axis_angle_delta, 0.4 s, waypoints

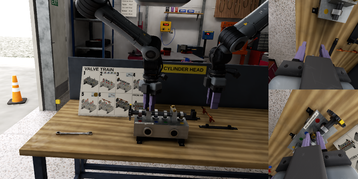R 235 -39 154, 0 0 -100, -62 -78 0, 22. L 276 231 201, 0 0 -100, -100 0 0, 46. Base. Camera 1118 -81 495, -96 -3 -28, -5 100 4

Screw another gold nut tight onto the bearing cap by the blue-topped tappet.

right position: -0.1 0.0 0.0; rotation: -0.11 -0.63 -0.77 0.2; gripper: 0.0
left position: 0.0 0.0 0.0
base: 0.0 0.0 0.0
